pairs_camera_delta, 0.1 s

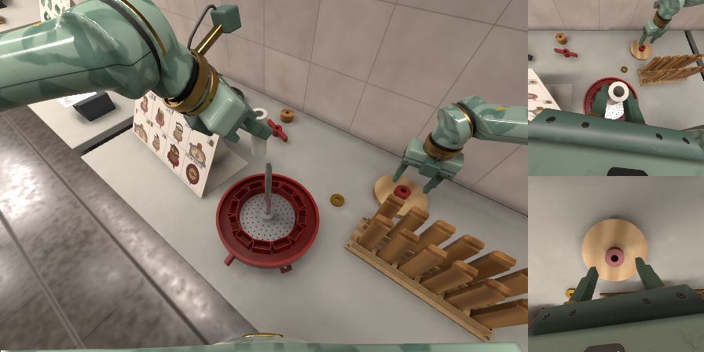R 395 18 630, 0 62 78, 88 38 -30, 67. L -9 -82 384, 57 18 80, 53 67 -52, 26. Base. Head -1 52. Camera 1436, 0 -62 -79

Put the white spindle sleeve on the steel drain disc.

R: position x=+0 y=+0 z=+0 | L: position x=+16 y=+15 z=-5 grip=-10 | base forward=+0 left=+0 turn_left=+0.0
